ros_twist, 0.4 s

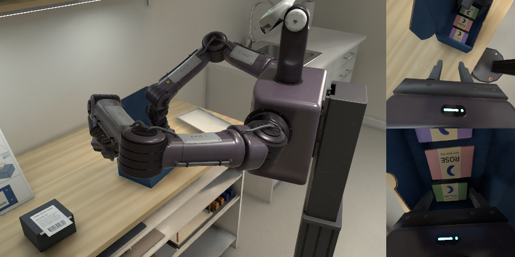R 521 -142 34, -3 -16 -99, 99 -16 0, 91. L 550 133 170, 9 -48 -87, -99 -16 -1, 40. Base. Camera -35 983 850, 31 -81 -49, -93 -36 1

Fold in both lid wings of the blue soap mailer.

right_twist: {linear: {x: -0.010, y: -0.003, z: 0.152}, angular: {x: 0.07, y: -0.14, z: 0.00}}
right_gripper: {position: 0.091}
left_twist: {linear: {x: 0.000, y: 0.001, z: 0.000}, angular: {x: 0.00, y: 0.00, z: 0.00}}
left_gripper: {position: 0.040}
cmd_vel: {linear: {x: 0.000, y: 0.000}, angular: {z: 0.000}}
